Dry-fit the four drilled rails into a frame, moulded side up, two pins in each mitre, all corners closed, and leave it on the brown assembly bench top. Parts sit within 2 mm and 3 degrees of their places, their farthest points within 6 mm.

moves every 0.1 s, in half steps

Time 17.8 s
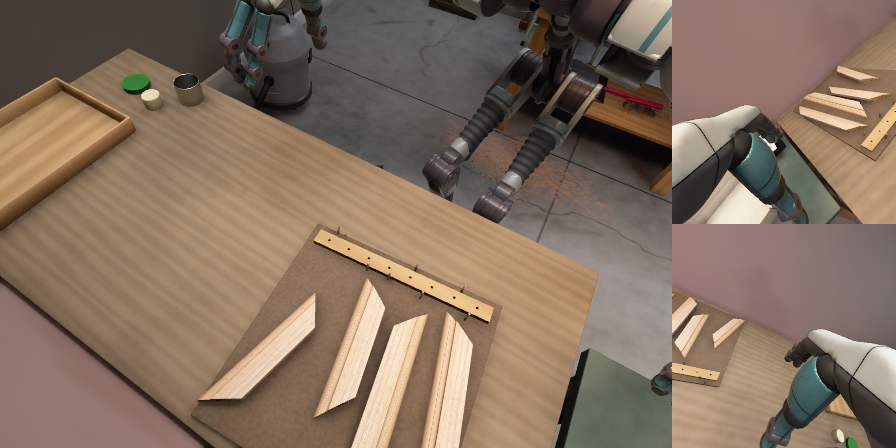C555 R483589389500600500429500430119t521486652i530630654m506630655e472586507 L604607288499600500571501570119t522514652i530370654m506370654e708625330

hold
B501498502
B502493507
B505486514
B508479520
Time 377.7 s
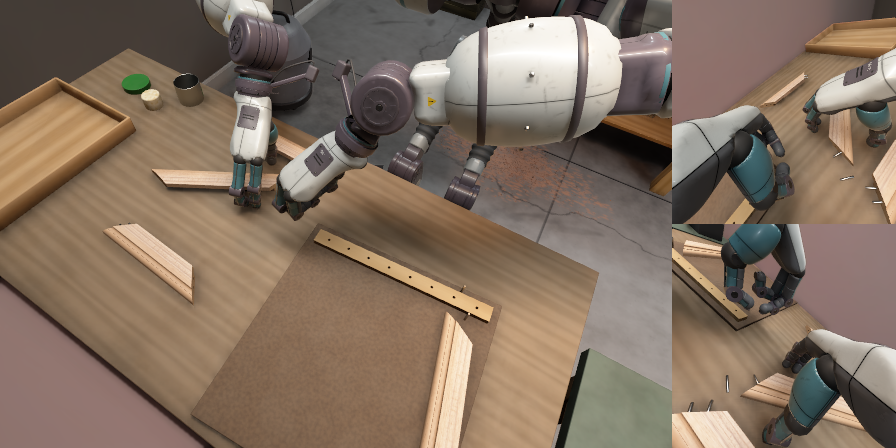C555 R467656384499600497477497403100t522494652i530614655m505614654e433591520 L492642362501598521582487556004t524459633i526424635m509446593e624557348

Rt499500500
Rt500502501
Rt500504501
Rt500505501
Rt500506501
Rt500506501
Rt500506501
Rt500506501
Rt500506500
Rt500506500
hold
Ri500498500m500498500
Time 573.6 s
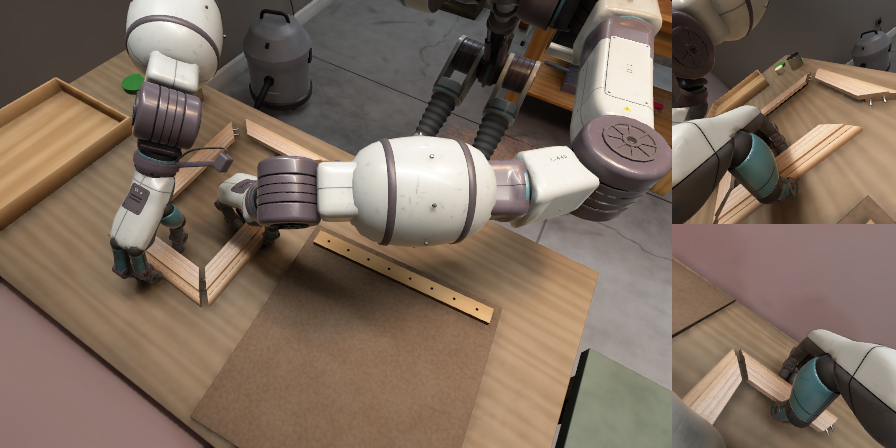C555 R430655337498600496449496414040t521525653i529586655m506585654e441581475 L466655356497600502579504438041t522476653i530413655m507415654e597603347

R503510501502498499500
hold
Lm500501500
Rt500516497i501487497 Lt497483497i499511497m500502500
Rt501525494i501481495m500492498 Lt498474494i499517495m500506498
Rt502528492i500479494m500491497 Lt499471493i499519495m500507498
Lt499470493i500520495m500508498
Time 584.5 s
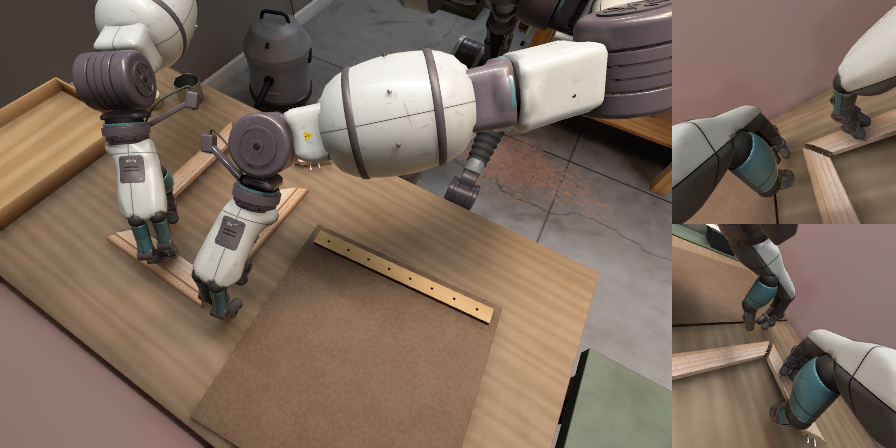C555 R432647346500600496513497401052t521522653i530594655m506594655e437587486 L462649322498600497536503593020t521462653i530422654m506422655e587567357

L498522492499484498500
L500520496
hold
hold
L499500503
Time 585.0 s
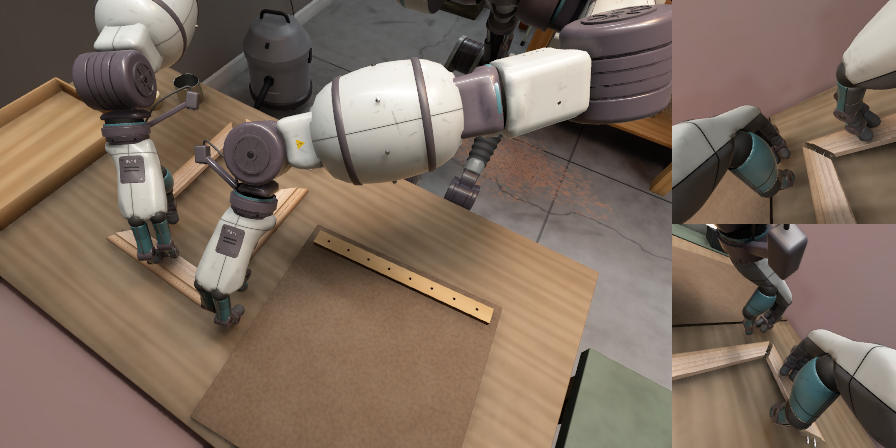C555 R432647346500600496513497401052t521522653i530594655m506594655e437587486 L462652321498600497531504595021t522462653i530422654m506421655e584569358

hold
hold
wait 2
R500504500
R500508500
R500510500
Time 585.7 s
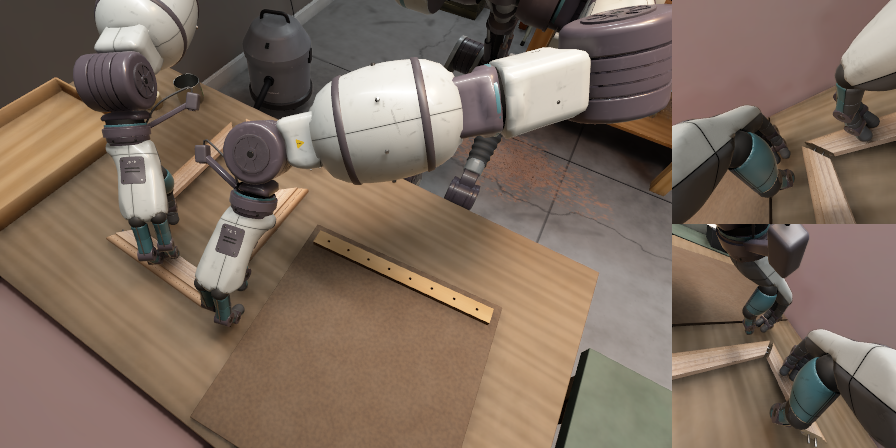C555 R432648346500600497513497401052t521522653i530594655m506594655e437588486 L462652321498600497531504595021t522462653i530422654m506421655e584569358

R500510500
R500508500
R500508500
R500508500
R498510501i500501499
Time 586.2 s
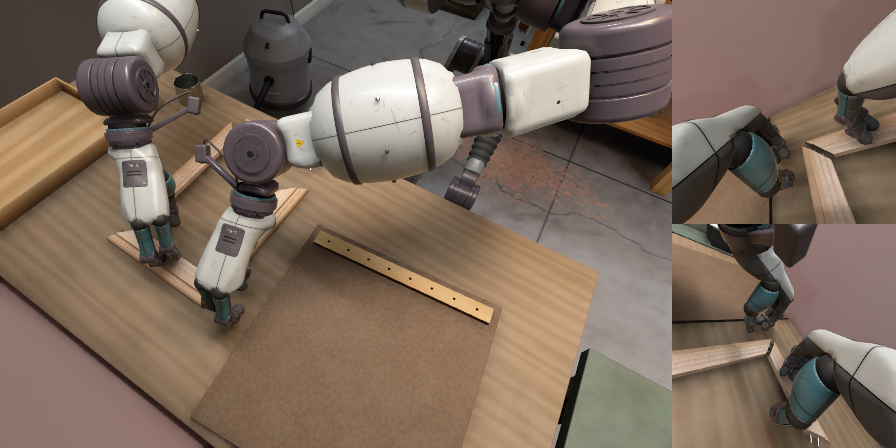C555 R432650346500600496513496401051t521522653i530593655m506594655e436589486 L462652321498600497532504595021t522462653i530422654m506421655e584569358

R498510501
R500512500
hold
hold
Ri501501501m499500500
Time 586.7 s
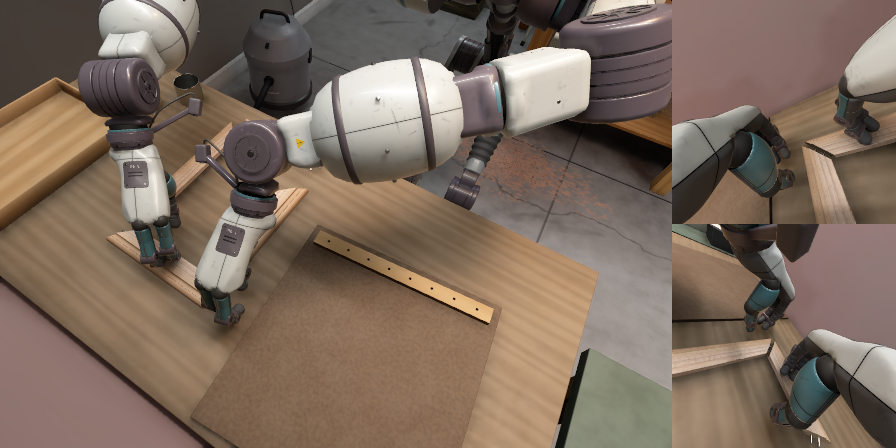C555 R432651346500600496513496401051t521522653i530594654m506594654e436589486 L462652321498600497532504595021t522462653i530422654m506421655e584569358

hold
hold
hold
hold
R499514498m501500500
R498520496i500502500
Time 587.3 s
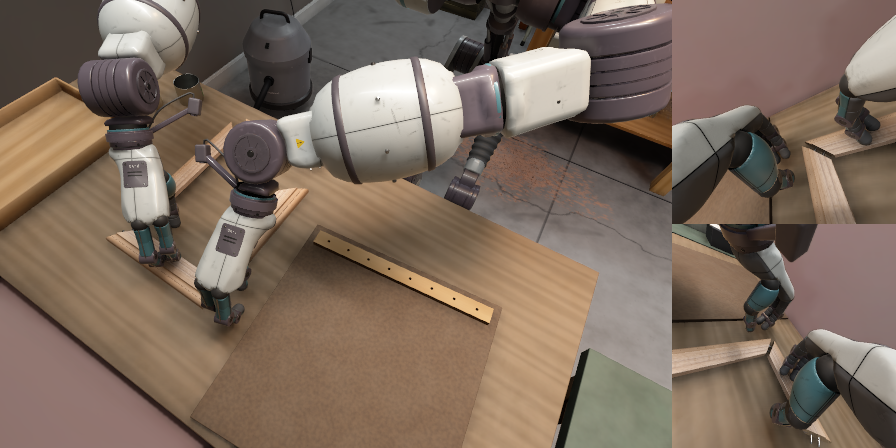C555 R432651346500600495513495401051t521522653i530593654m505594654e436590486 L462652321498600497532504595021t522462653i530422654m506421655e584569358

R499528498
R499536498
R497544499i500503501
R497552499i500504502m500501501
R498554501m500502501
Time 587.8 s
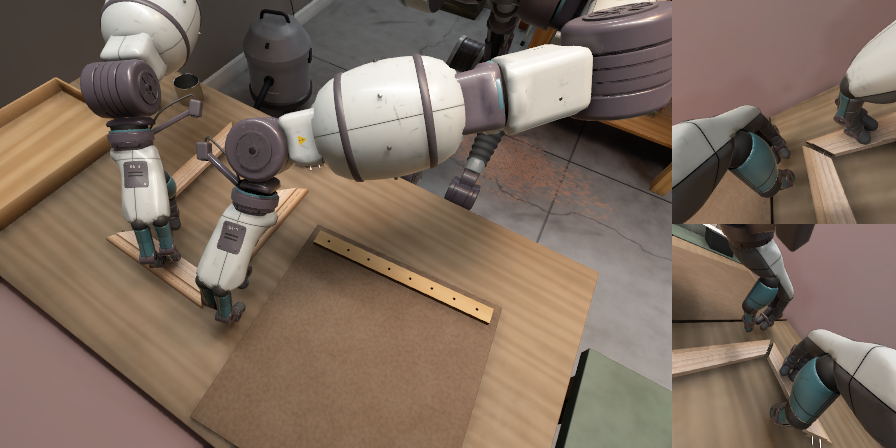C555 R432651345501600493512493401050t521522653i530592653m506593654e436591487 L462651322498600496532504595021t522462653i530422654m506421655e584569358

Ri499505502
Ri499506502m500503501
hold
Ri500507502m500503502
Ri500508502
Rm500503502
Ri500509501
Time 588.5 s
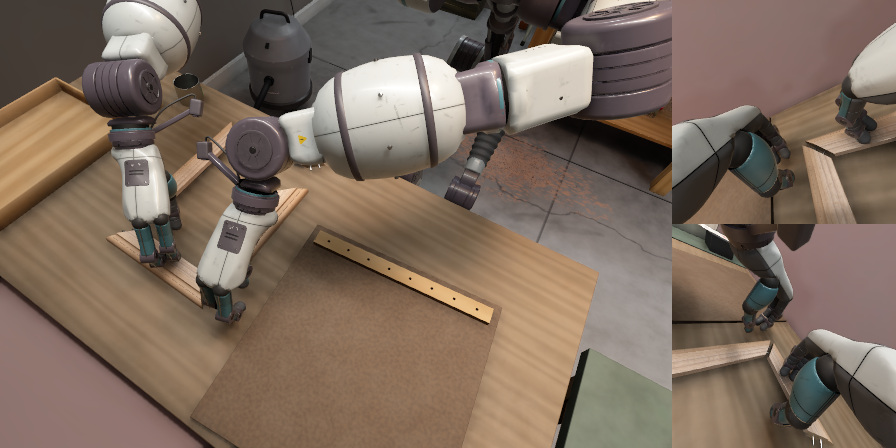C555 R432651346501600491513491401050t521522653i529592654m506594654e436592488 L463651322498600496532504595021t522462653i530422654m506421655e584569358

Ri501509501 L493510495
L481520499501504497500
R496554500i501510502m499503501 L471530502501506497500
L473530501
R496554502i501510502 L485522497500502500500
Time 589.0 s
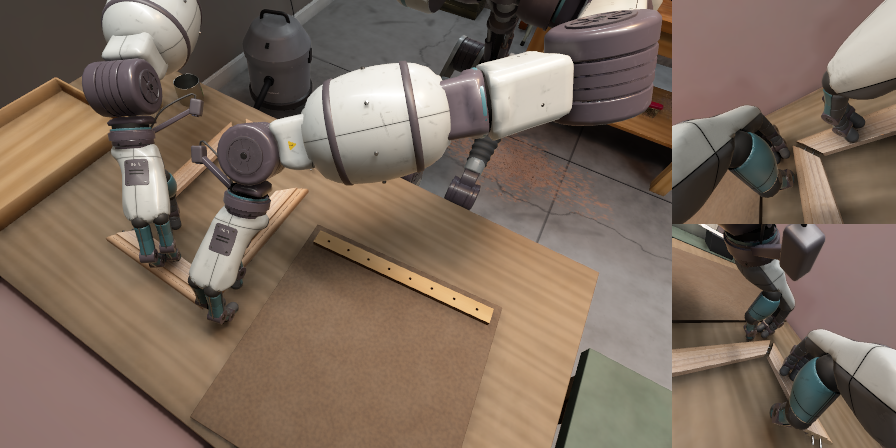C555 R432651346501600491513490401051t521522653i530593655m506595654e436592488 L459655323499600497534504594021t522462653i530422654m506421655e580573359

R498554501514500501500 L493512495500502500500
R497554499i500510501
Rm500501501 L494510494
hold
Ri501510501m500500501
Lt500500501
hold
Rm500499501
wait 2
R497558499
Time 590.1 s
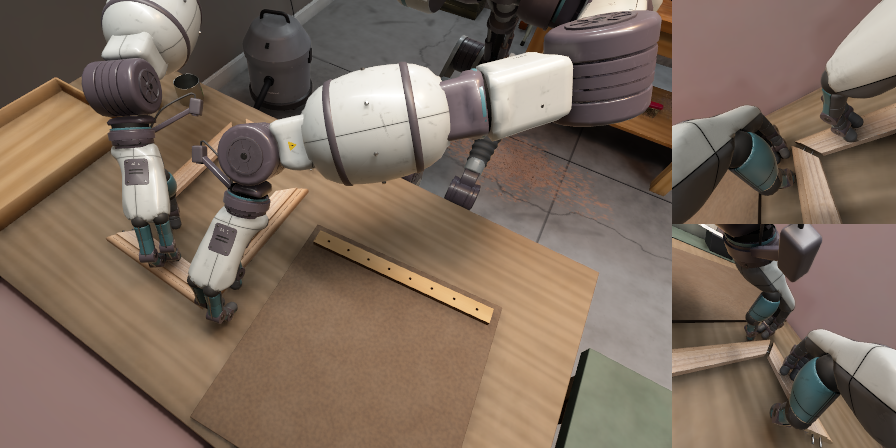C555 R432651346501600491513491401052t521522653i530594655m506596654e436592488 L459655323499600496535504594020t521462654i530422654m506421655e580573359

R497562499m500498501e505500479
R497568499 L493512495
R499572498 L489512497
R497572499m500498501
Rm500498501 L488512495t500501500
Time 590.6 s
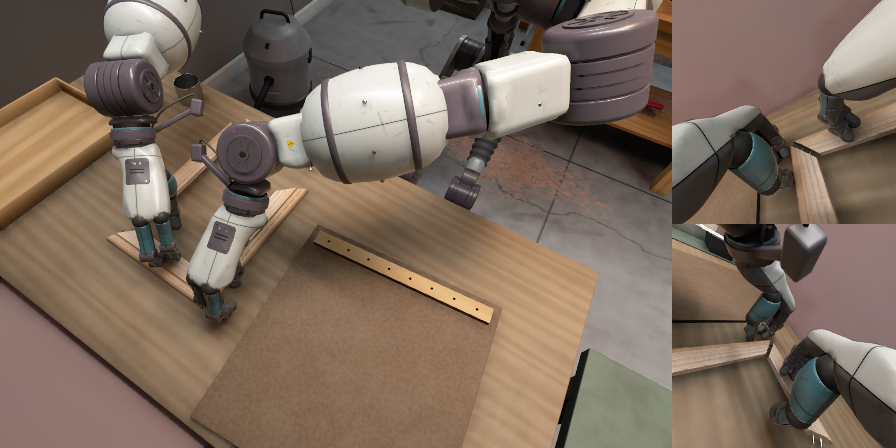C555 R432651346501599489512489401052t521522653i530593654m506595654e436592488 L458655324499600496535504594020t521462654i530422654m506421655e580573360

Ri500511501 L489512492
Rm500497501 L489512492
L489512492t501500499
Ri500512502 L487512493
Lt502499500
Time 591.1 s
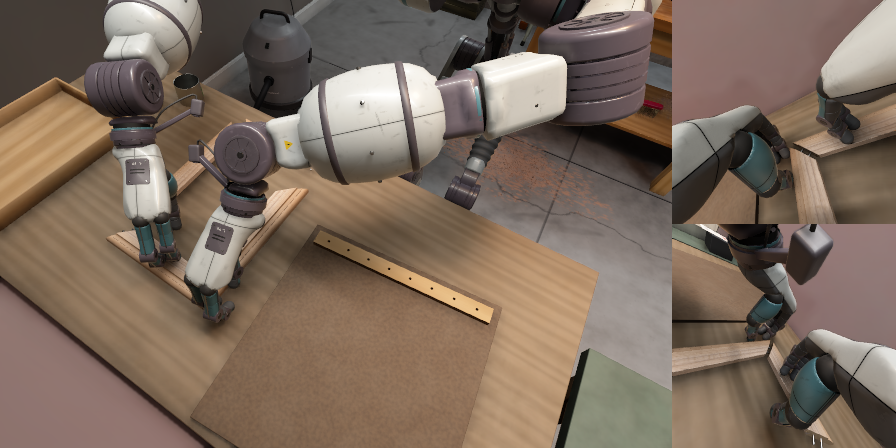C555 R432651346501599489513489401051t521522653i530593654m505595654e435592489 L457655324499600496535504594021t520463653i529422654m506421655e579574360

Rm501497502 Li501500501
Ri500513502 Lt503500500m500501499
Lt502495499i500502499m500502499
Lt502493498i500504498m500502499
Lt502495499i500502499
Ri500514501 Lt501498500
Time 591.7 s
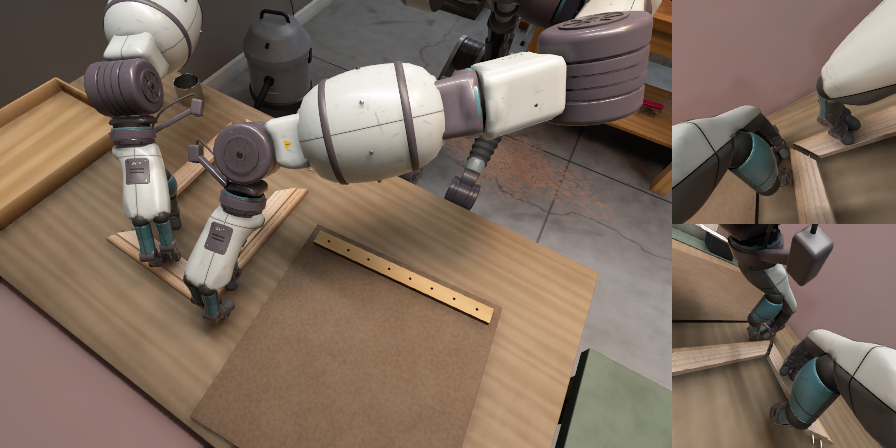C555 R432651346501599489513489401052t521522653i530593655m506595655e435592489 L457655323499600496535504594014t521457652i529424654m506423654e579574360

hold
Rm501496501
Lt501501500
Ri500515501 Lt501503500i501500500m500499500
L489514497502498499500t501503501
L488514495502496499500i500499501
L486514496502502499500t501501501
L485516497502508499500e498500501
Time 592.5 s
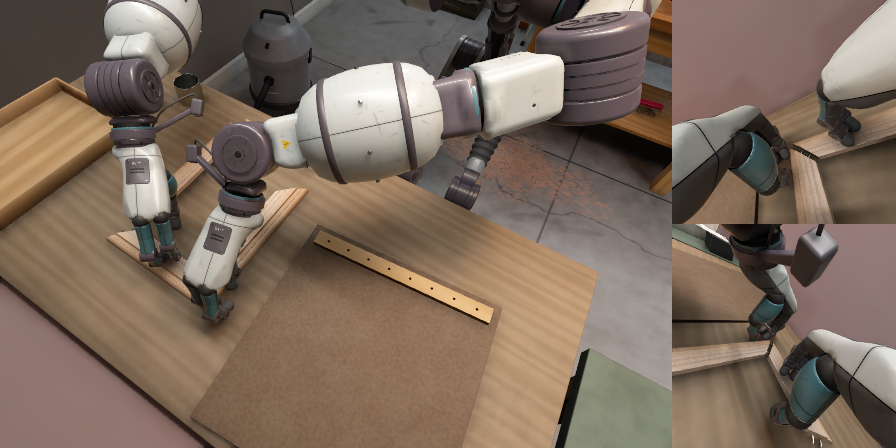C555 R432651346501599489513489401052t521522653i530593655m506595655e435592489 L457655323499600496534504594016t520459652i529424654m506423654e578574360

Ri500516501 L485516497502504499500e493500504
Rm500495500 L485516497502496499500t502502501i501499500e486502508
hold
L486516499500502500500t502502500
Ri500516501
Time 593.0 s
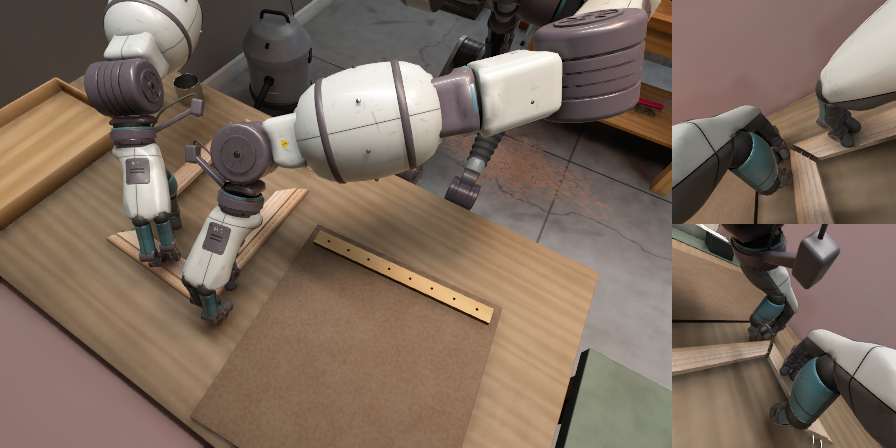C555 R432651346501599489513489401052t521522653i530593655m505595655e435592489 L457655323499600496534504594016t519460653i529424654m506422654e577573361

hold
Ri500517501m501494500 L486516499502502499500
hold
hold
L483516498502496499500
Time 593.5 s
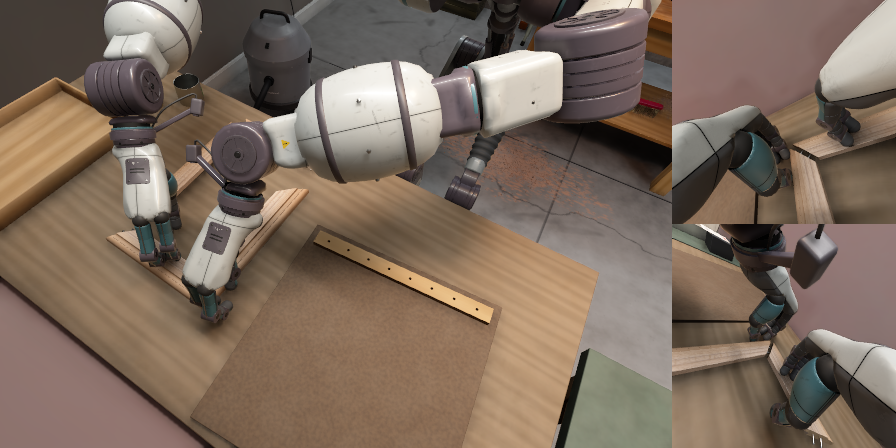C555 R432651346501599489513489401052t521522653i530594655m506595655e435592489 L457655323499600496534504594016t519460652i529424654m506422654e577573361

Rm501494500 L481516499502494499500
L481516499502504499500
L481518499502514499500t503501501
Ri501517501 L481518499503504501500
Rm501494500 L480518502503492501500
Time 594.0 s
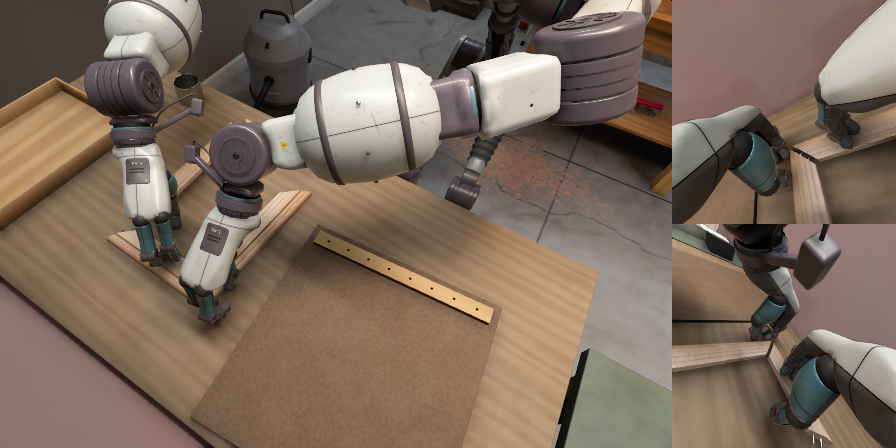C555 R432651346501599489513489401052t521522653i530594655m506595654e435592489 L456654323499600496534504594017t518460653i529424654m506422654e577574361

Rm501494500 L479518503502500499500
Ri501518501 L478518501502512499500
R498572496 L479520500502508499500
L480520502502498499500
Le487500509
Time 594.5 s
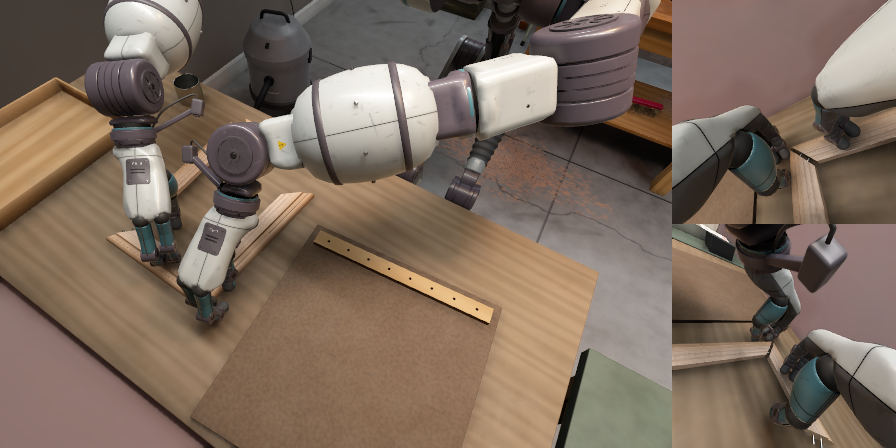C555 R432651346501599489512489401052t521522653i530597655m507593654e435592489 L455654323499600496534504594017t516460653i529424654m506422654e576575361

hold
Ri501512500m500496501
Ri500510500m500497501
Ri500509500
Ri500507500m499498501
Ri501506501m499498502
Ri501505501m500499502
Ri501504501 L483520502503500501500m500499501
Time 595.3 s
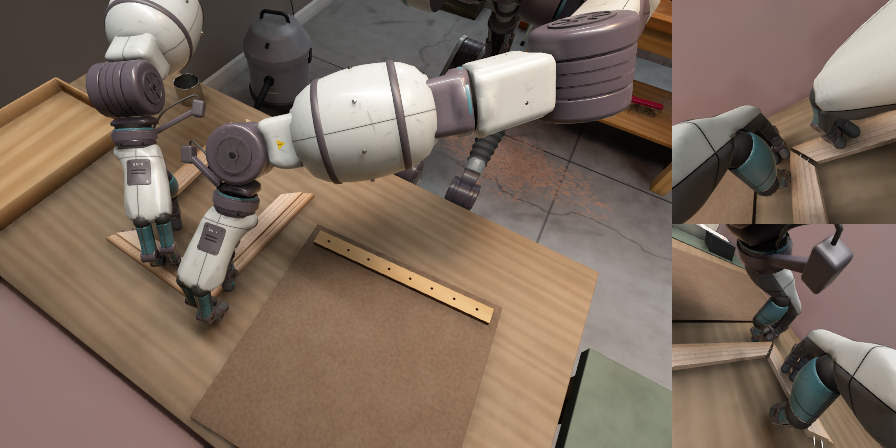C555 R432651346501599489513489401053t521522653i529599655m506592654e435592489 L455654323499600496534504594017t516460653i529424654m506422654e576574362

Ri501503501m500500502 L481520503503494501500
Rm500501502 L480520504502492499500
Ri501502501 L479522503502502499500
Ri501501501m499502503 L479522503502510499500
Ri501500501m499503503 L480524504502500499500
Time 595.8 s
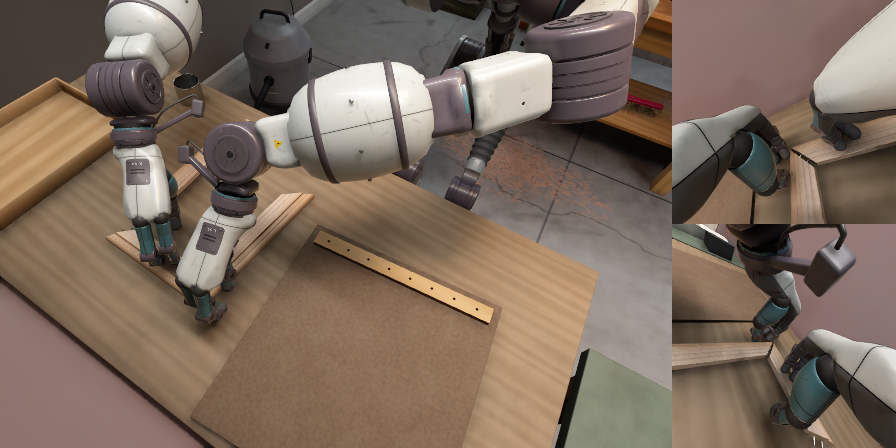C555 R432651346501599489512489401053t521522653i529599655m506591654e435592489 L454654323499600495533505594017t516460652i529424654m506421655e575575362

Ri501499501 L480524504502488499500
Ri502498501m500505503 L478524505504496498500
L478524505504508498500
Ri502497501m500506503 L481524503502504499500e493504504
Ri502496501m500507503 L481524503503494501500e485502510
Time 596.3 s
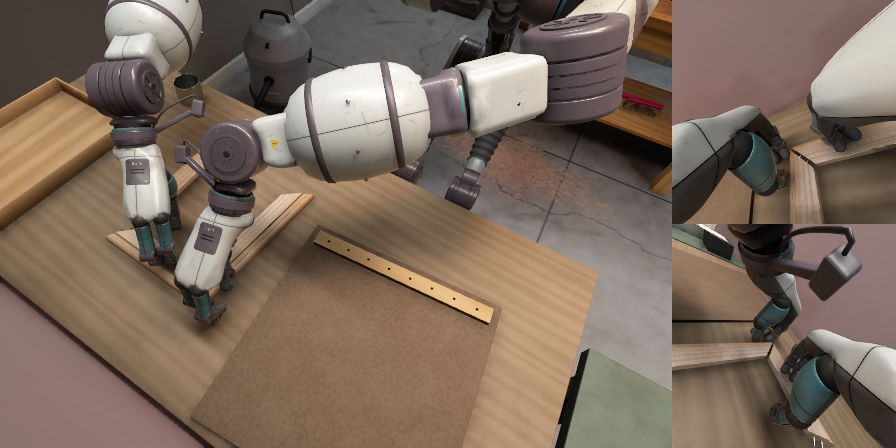C555 R432651346501599489512489401052t521522653i529598655m506591654e435592489 L454655323499600496531504595017t515460652i529424654m506421655e574575363

Ri502495501m500508503
Rm500509504 L481524503502498499500
Ri502494501 L481524503
Ri502493500m500510503
Ri502492500m500511503
hold
Ri502491500m499512503
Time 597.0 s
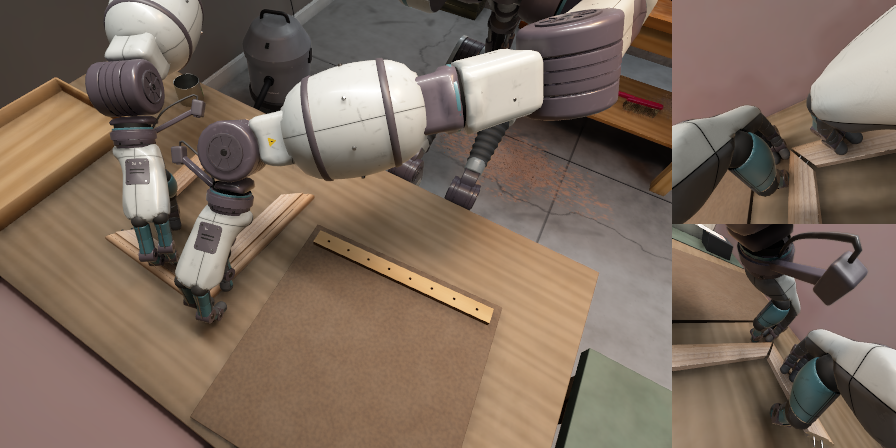C555 R432651346501599489511489401052t521522653i530598655m506592654e435592489 L454655323499600496528504596017t514459652i529424654m506421655e573575364

Ri501490500m499512503
Rm499512503 L483524502
Ri502489499 L489522501
Ri502489499m500510503 L497520499
Ri502488499 L502516499502504499500
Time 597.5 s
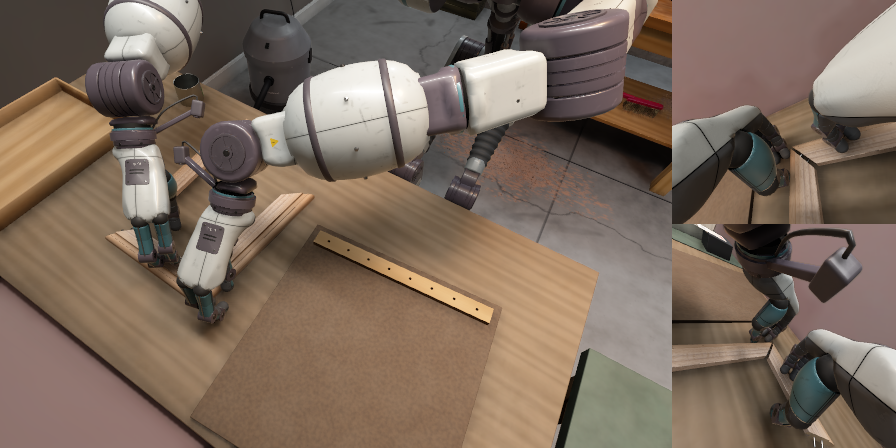C555 R432651346501599488511488401053t521522653i530597655m506594654e435592489 L455655323499600496528504596016t516458652i530423654m506421655e574575363

L504514500502508499500t506503501
Ri501487499 L507512505502510499500
L508512511502510499500
Ri501486499m498510504 L507512512t502505501i500499500
L504512511t502505501
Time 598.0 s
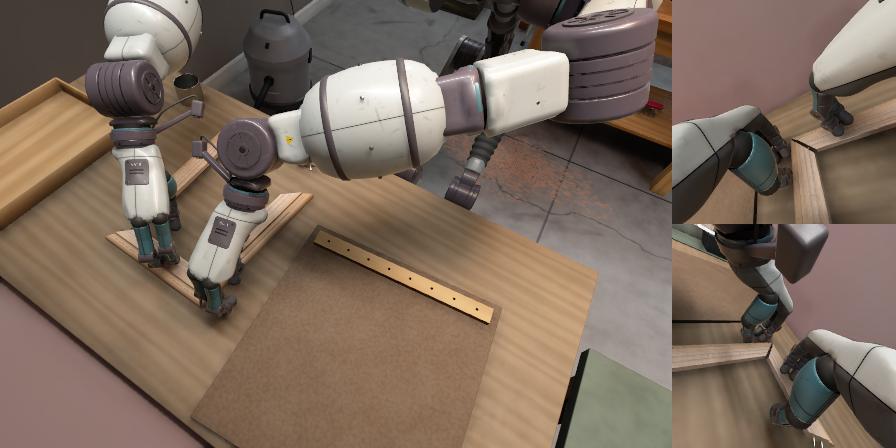C555 R432651345501599488511488401053t521522653i530597655m506594654e435592489 L458655326499600496535504594017t520459652i530422654m506421655e579572360

Ri501485499 L497512506t502506501
hold
Ri501485498 Lt502506502
R494510494502500499500i501484498 L494510494
Rm498512503 Lt503505502
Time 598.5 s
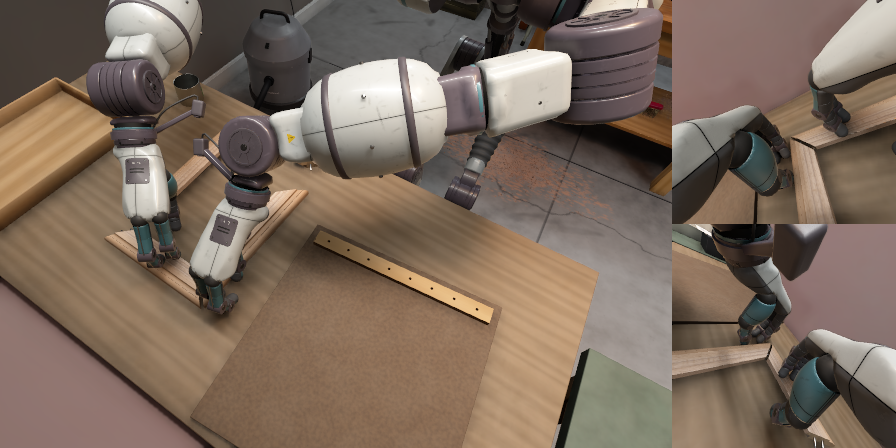C555 R431651345501599485510485402050t521522653i531584653m505601657e435593490 L458655327499600497535504594021t520463653i530422655m506421655e580572360

R493512492i500497500m499509502
Ri499510501m501494498
Ri499514502m501490497
Ri499516502m501491497 Lt504503500
Ri499513502m501493498 L496512500
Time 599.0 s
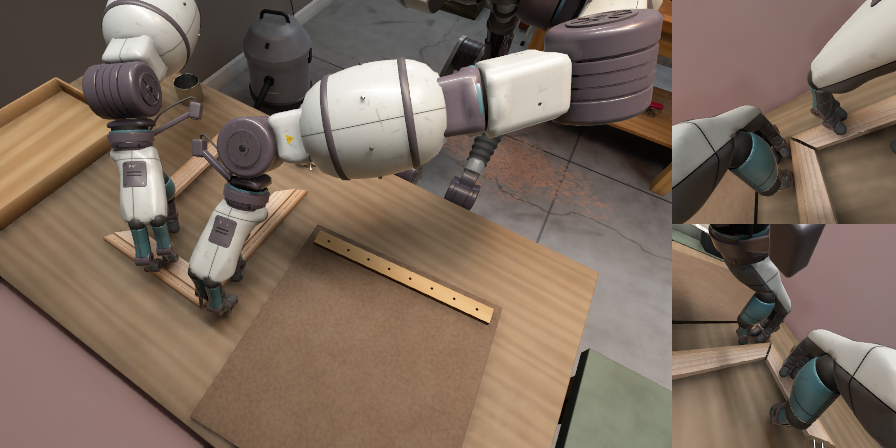C555 R431651344501599488511488401052t521522653i530589654m505600656e435593489 L458655327499600497535503594022t521463654i530422655m506421655e580572360

R498510501i499511501m501492498 Lt504502500
R498508501i499509501m501491498 L497508499
R498500501m502490497 L501504497
R500494500503502501500 L504500495498504501500t504501501
R503490501503510501500i501502500m501495498e502476499 L504500495500512500500
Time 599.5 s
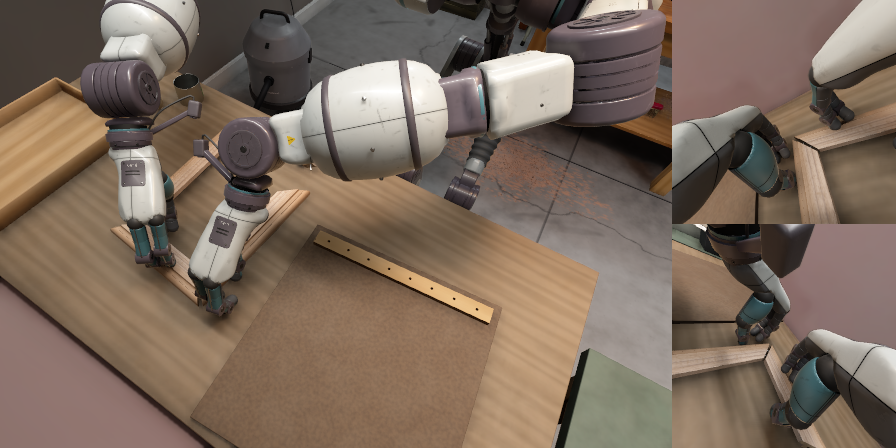C555 R431651345501599489510489401053t521522653i529600655m507590653e435592489 L458655326499600497537503593023t524465654i530422655m506421655e581571359

R508490502504518500500i501496500m499502501 L504500495500520500500t501499500
R512494505509524500500i501494500m499504502 L506502494500528500500
R514500504512526500500 L506504494501534502500t498499500
R510502501510522501500 L504506495503536501500t497499500e534508479
R507504501507516501500m500501500 L504506495502532499500t497499500
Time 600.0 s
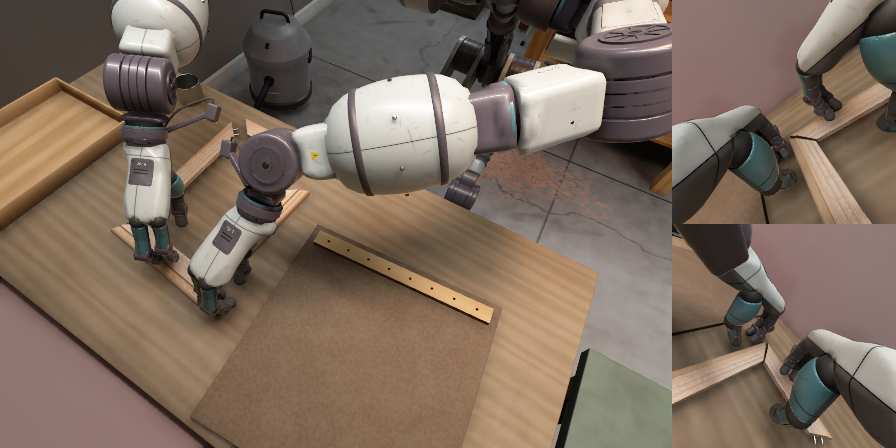C555 R434650346499600496490496401052t521522653i530595655m506593655e437584488 L460655325499600498561503579021t524463654i530422655m506421655e589573355

R504506503504510500500 L503508496502526499500t496499499
R501506502 L501508497503520501500
R500504500 L503508496501514502500
L503506496500508500500t497501500
Ri500499499
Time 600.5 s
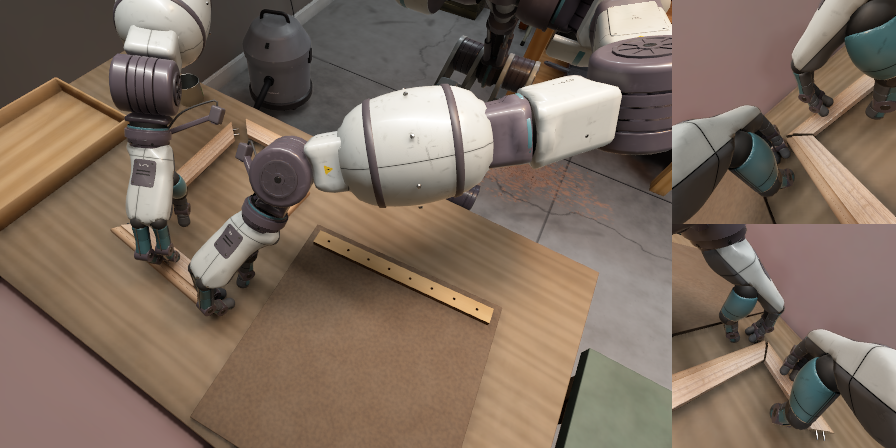C555 R434650346499600498487498401052t521522653i530595655m506594654e437583487 L460655325499600499572502570019t521461653i530422655m506421655e593575352

hold
hold
L501506497t498502501
hold
hold
Lt498503501
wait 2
Lt499503500
hold
R501502497 Lt499504500
hold
R499502498
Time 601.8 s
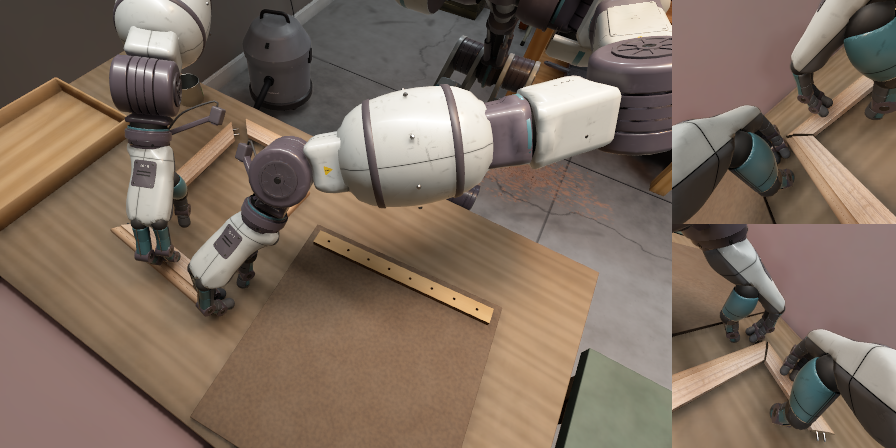C555 R434650346499600498487498401051t521522653i530594654m506594654e437583487 L460655325499600499572502570020t521462653i530422655m506421655e593575352

hold
Lt499504501
Rm500501500
R500500500
R501496502
R504494503
R505498504e501488506
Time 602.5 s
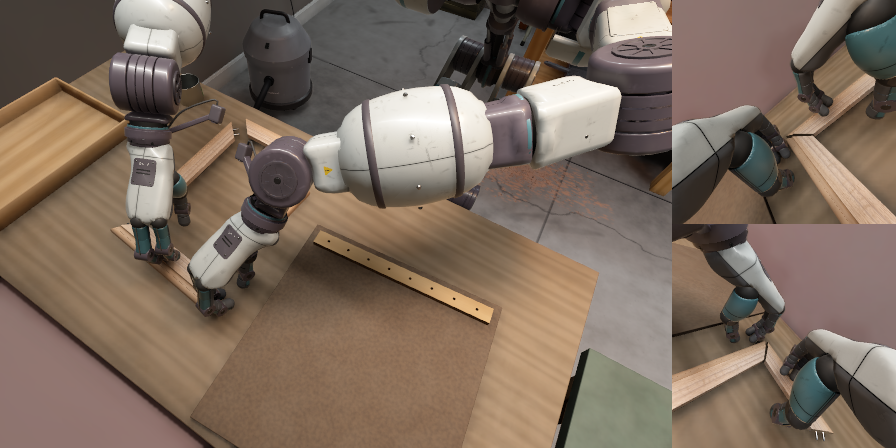C555 R434650346500600498487498401052t521522653i530594654m506595654e437583487 L460655325499600499572502570020t521462653i530422655m506421655e593575352

R505506504e500494504 Lt499504501
R501510502
R498518501
R497518499
R498526501i500501501 Lt499504501
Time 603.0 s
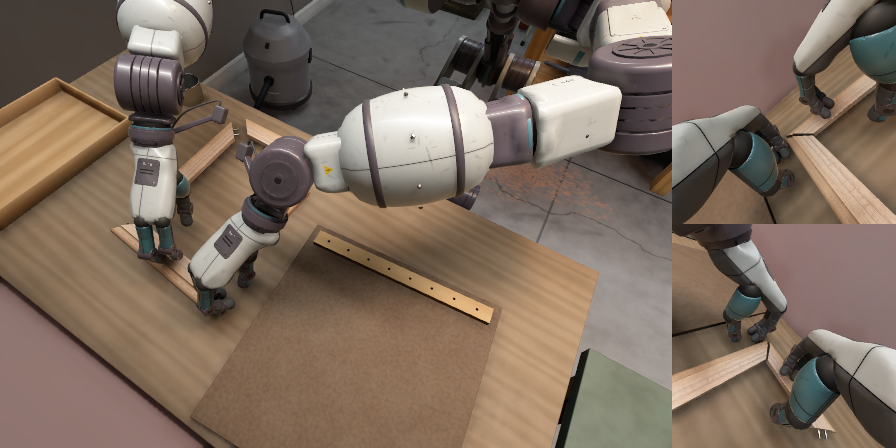C555 R435651347499600497487497401051t521522653i530593654m506594654e437583488 L460655325499600499572502570021t521462653i530422655m506421655e593575352

R498536501i500502501m500500501
R498548501 Lt499503501
R498558501m500501501
R498562501i500504501
Ri500505502 Lt500501500
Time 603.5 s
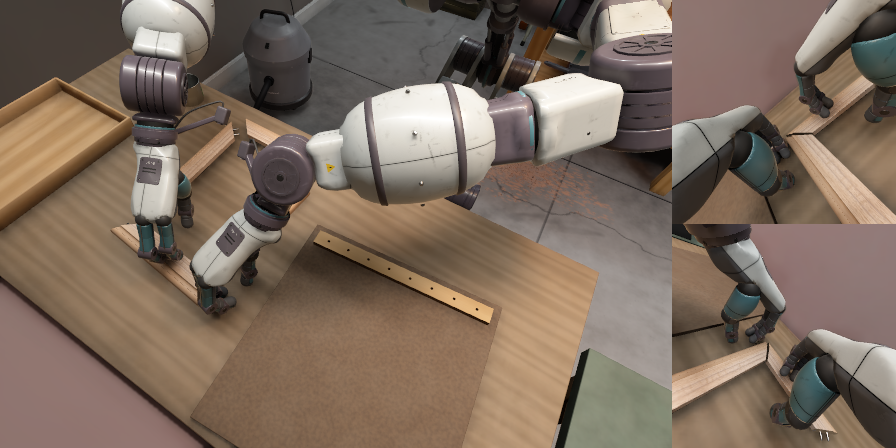C555 R435651347499600492487492401049t521522653i530591653m506592653e436585489 L461655326499600498572502570023t520465654i530422655m506421655e593575352

Rm500503502 Lt501500500
Ri500506502 Lt501499500
Ri500507502m500504502
Lt501498500
Ri500508502m501505502 Lt501498499
Ri500509502 Lt501498499
Lt501498499
Ri501510502m500505502
Ri501510503m500504503 L493510492
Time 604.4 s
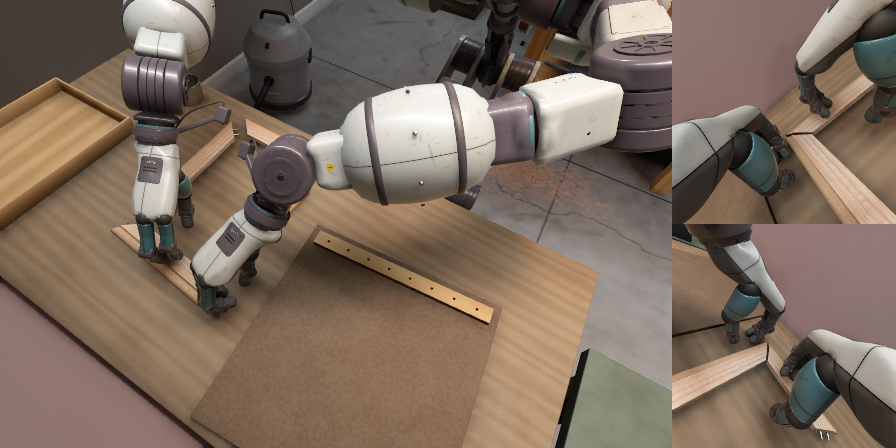C555 R435651347499600491487491401050t521522653i529591654m506595654e436585490 L461655326498600498572502570020t522462653i530422655m506421655e593575352

Ri501511503 L492512490
L490514490t500501500
Ri501512501 L490514490
Ri501512501m500502501
Ri501513501 Lt500499500
Rm500501501
Ri501514501
R497562499m499500501 L493516492t500498500
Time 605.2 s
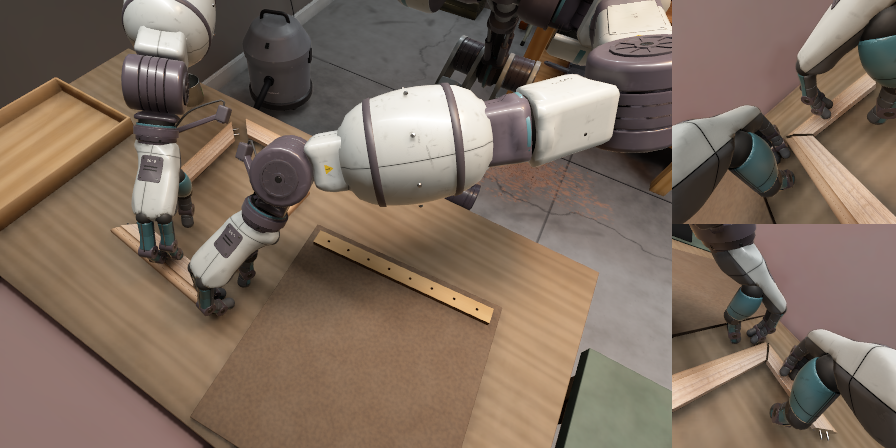C555 R435651347499600491487491401052t521522653i529592655m506596655e436585490 L460655325498600498572502570022t521463653i530422655m506421655e592576352

R496562500i502514501 L490516494
R496562500i502514501m499499501 L487516493
R495562503i502514501 L485516494
Rm499498501 L485518494t501498500
Rm499496500 L485518494
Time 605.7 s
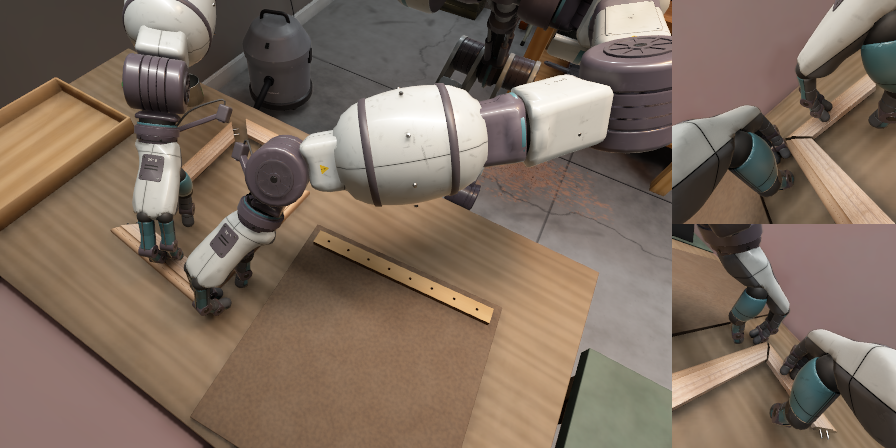C555 R435651348499600491487490401054t521522653i530596655m506598655e436585491 L459655325499600498572502570021t520463653i530422654m506421655e590577353

L486518496t502497500
Rm500495500 L486520496
Rm500494500 L486520496
Ri501509500 Lt503496500
Rm500493500 L487520498t503496499
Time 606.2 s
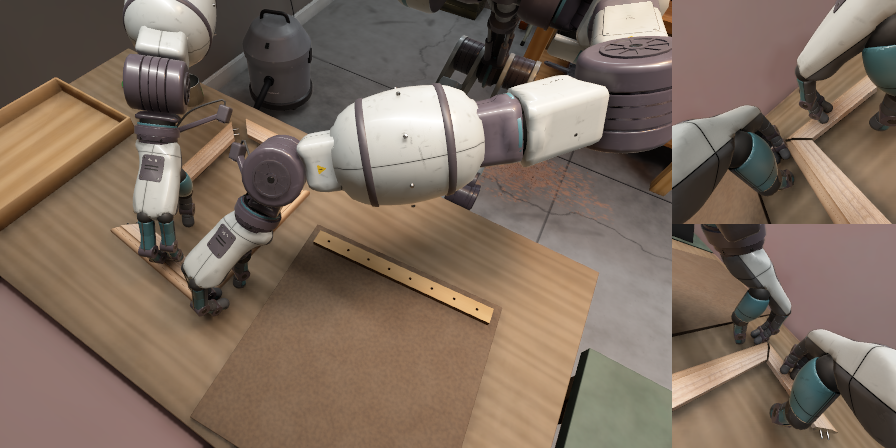C555 R435651347499600490487490401055t521522653i530597655m506598654e436586491 L458655325499600498571502570020t520463654i530424654m506421655e589577353

Ri501508500m500492500 Li500497501
Ri501508501 Lt503496499
Ri501507501m500492501 Li501496502
Rm500491501 Lt503498500i501495502
Ri501507502 Lt503499500
Ri501506502m500491501 Li501494501
Lt501501500i501493501
R495566503m501491500 Lt500501500i501492501
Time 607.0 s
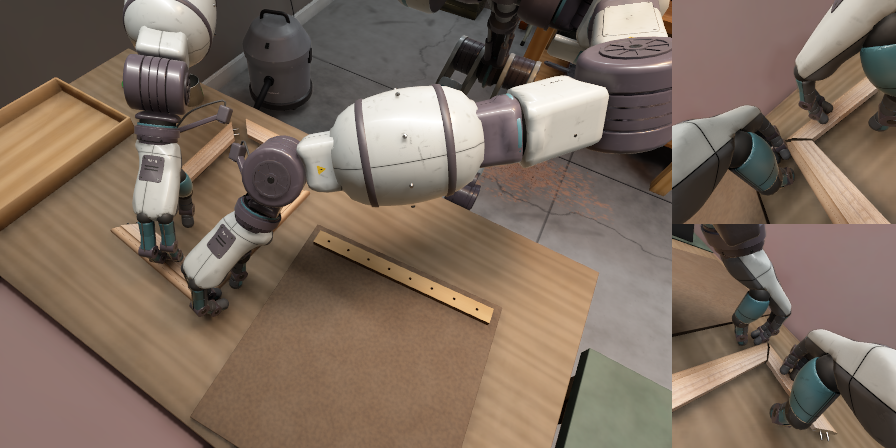C555 R435651347498600490487490401053t521522653i530596655m505596655e436585491 L458655325498600498571503570017t523460653i530424654m506421655e589577353

R495568503i500505501m501490500e504506477 Lt500502500
R496572505e504504477 Li501492502e495498503
Ri500505500 Lt499503501
R494572506 Lt499504501
Rm500491499 Li502492502
Ri500504500 Lt499504501
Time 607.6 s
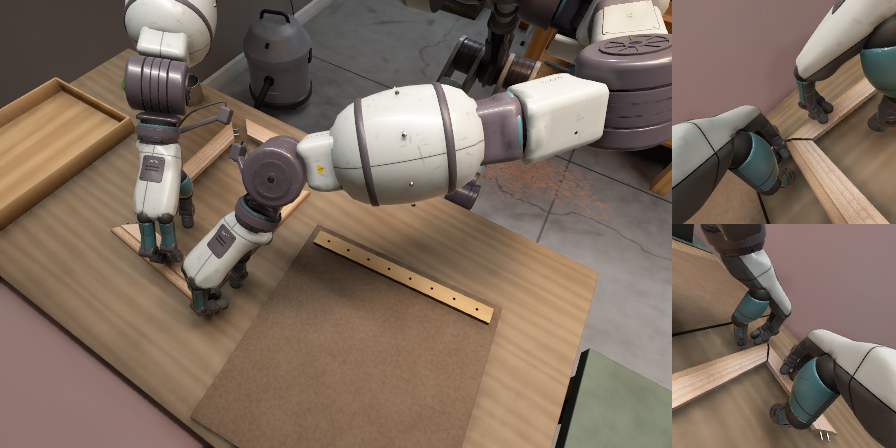C555 R435651347498599489487489401052t521522653i530595654m505594654e436585491 L458655325498600498571503570018t523460653i530423654m506421655e589576353

Lt498504501
Ri500504501m501491500 L488518500502498499500t498505501i501491502
R494570506 L487520501502492499500
L484520500500498500500t498505501
L482520501500514500500
